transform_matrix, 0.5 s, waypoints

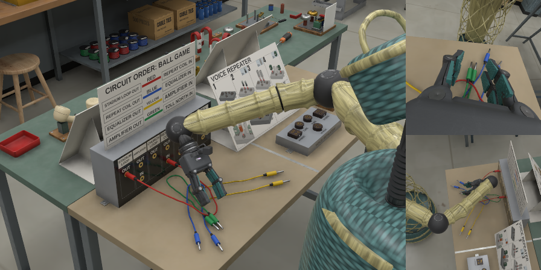R 659 -101 92, -76 8 -64, 10 99 1, 50. Camera -275 743 1139, 63 -55 -55, -66 -75 0
matrix: -0.639 0.100 -0.763 0.659 0.057 0.995 0.083 -0.101 0.767 0.010 -0.641 0.092; gripper: 0.050

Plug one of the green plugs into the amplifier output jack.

matrix: -0.639 0.091 -0.764 0.654 0.051 0.996 0.076 -0.098 0.767 0.010 -0.641 0.053; gripper: 0.028
